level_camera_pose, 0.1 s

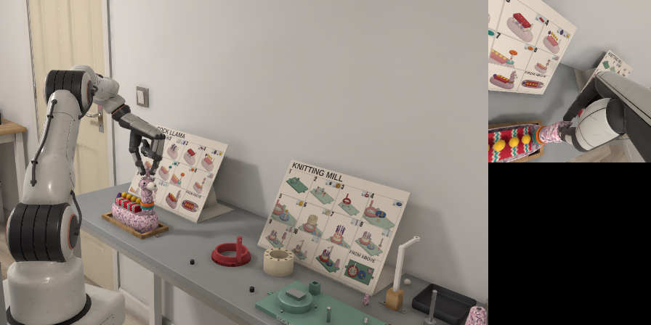R -299 518 1619, 3 98 -18, 99 0 15, 2, tips 20 49 177, 23 80 179, 9 64 89, -15 61 80, -31 59 73. Base. Camera 1552, 1 29 96, 100 -3 0
R425630655503598482599500515002t500500500i500500500m500500500r500500500l500500500 B500500500

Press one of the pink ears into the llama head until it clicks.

R425630655503598482599500515003t500499500i500502500m500500501r501500500l501500501
